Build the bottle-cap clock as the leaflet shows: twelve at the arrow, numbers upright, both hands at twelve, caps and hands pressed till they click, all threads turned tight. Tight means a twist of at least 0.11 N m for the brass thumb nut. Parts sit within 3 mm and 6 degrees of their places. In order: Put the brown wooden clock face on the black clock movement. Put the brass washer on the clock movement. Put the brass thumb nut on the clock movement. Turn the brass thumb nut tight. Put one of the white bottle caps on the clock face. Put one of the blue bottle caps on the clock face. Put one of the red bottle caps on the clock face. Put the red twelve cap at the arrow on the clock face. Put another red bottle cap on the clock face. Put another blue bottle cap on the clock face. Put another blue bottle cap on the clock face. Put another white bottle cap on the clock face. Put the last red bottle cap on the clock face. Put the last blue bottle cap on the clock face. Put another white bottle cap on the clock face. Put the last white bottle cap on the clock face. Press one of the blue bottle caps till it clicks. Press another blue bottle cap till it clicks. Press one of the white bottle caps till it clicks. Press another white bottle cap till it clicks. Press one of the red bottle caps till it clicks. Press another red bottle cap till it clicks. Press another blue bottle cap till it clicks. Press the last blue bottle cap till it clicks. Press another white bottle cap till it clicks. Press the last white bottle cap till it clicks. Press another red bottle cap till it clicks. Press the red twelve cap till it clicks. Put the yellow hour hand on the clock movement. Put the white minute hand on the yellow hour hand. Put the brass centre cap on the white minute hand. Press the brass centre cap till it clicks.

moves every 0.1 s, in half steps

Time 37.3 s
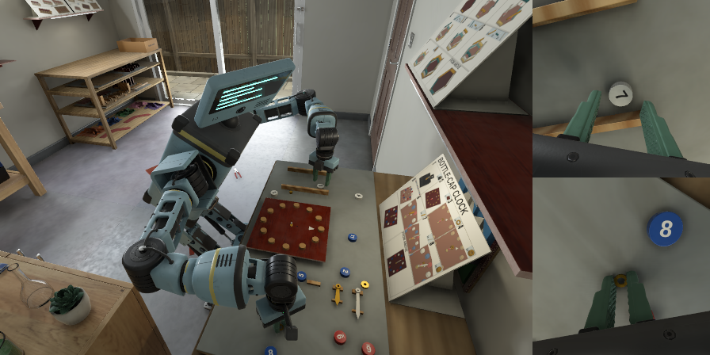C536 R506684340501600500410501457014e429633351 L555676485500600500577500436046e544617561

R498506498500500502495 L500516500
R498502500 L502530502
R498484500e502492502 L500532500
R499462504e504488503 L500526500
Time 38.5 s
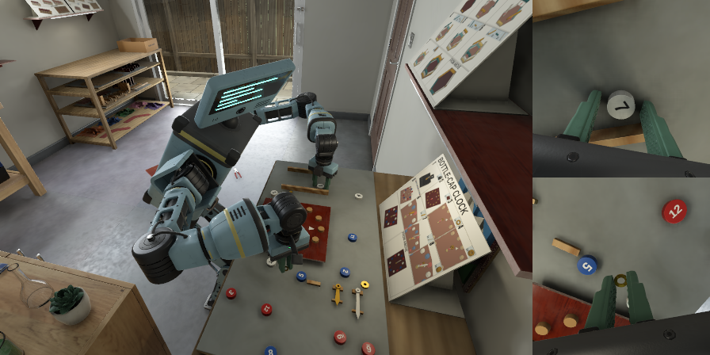C536 R511666375500600499410500457014e439624352 L555683486500600500577500436046e544621561

R519494617
R519498616
R519500616500500500500
R519502617e579466529
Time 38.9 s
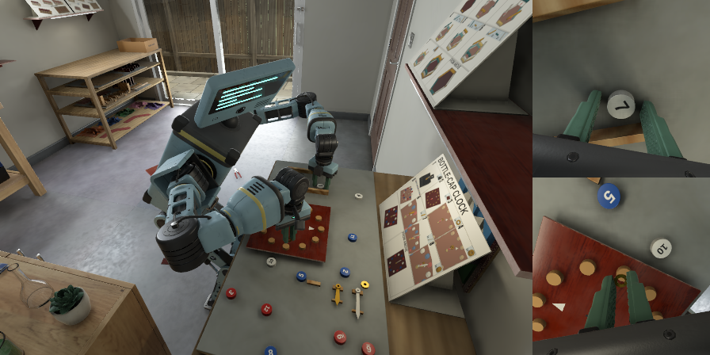C536 R515666401500600500410500457014e454618355 L555683486500600500577500436046e544621561

R519506614e582464537
R516512607e577468541
R511516582
R508518549
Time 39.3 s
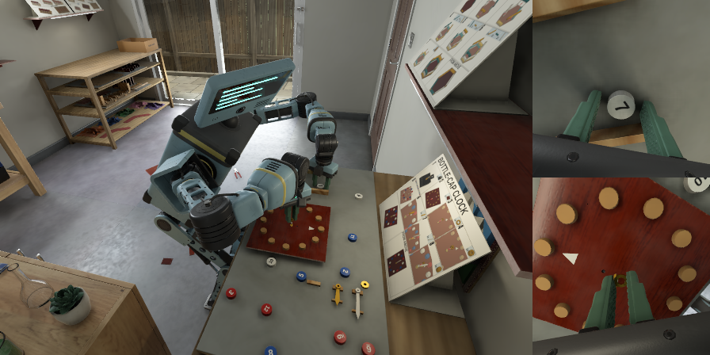C536 R518668423499600499410499457014e470612363 L555683486500600500577500436046e544621561

R505512523 L500500500
hold
R500500500500500498500
hold
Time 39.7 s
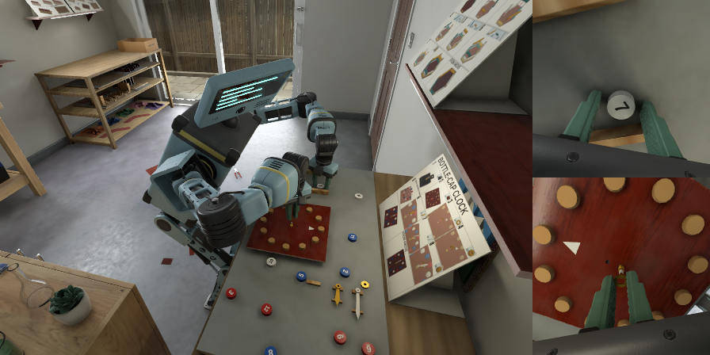C536 R519670426500600500410500457014e473612365 L555683486500600500577500436046e544621561

hold
hold
hold
R500500498
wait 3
R500502502
